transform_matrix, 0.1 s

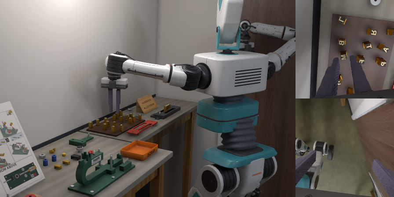R 281 -340 241, 0 0 -100, 0 -100 0, 128. L 500 343 67, 0 -1 -100, -73 -68 1, 24. Base. Camera -1238 1365 632, 79 -56 -24, -57 -82 2
right matrix: 1.000 -0.001 0.001 0.281 -0.001 -1.000 0.000 -0.340 0.001 0.000 -1.000 0.241; gripper: 0.128
left matrix: 0.679 -0.734 -0.002 0.500 -0.734 -0.679 -0.006 0.343 0.004 0.005 -1.000 0.067; gripper: 0.024
base: 0.000 0.000 0.000

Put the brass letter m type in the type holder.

right matrix: 1.000 -0.001 0.000 0.280 -0.001 -1.000 0.000 -0.340 0.000 0.000 -1.000 0.241
left matrix: 0.684 -0.729 0.004 0.500 -0.729 -0.684 0.000 0.347 0.003 -0.002 -1.000 0.060
